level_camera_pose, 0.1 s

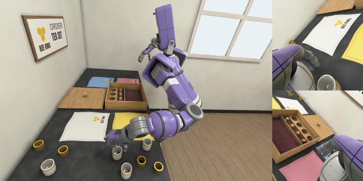R 129 366 1291, 0 100 0, -86 0 -51, 96, tips 15 -12 123, 21 106 124, 4 106 125, -13 107 122. L -43 563 416, 0 100 0, 92 0 -39, 72, tips 15 -2 125, 24 -90 125, 6 -90 125, -10 -40 66. Base. Camera 648, 5 49 87, 100 -10 0
R532591573500600500414500449096t500500500i500500500m500500500r500500500 L489641354500600500592500461072t500500500i500500500m500500500r500500500 B500500500

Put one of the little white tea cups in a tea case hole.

L490644354500600500592500461068t500497500i500501500m500502500
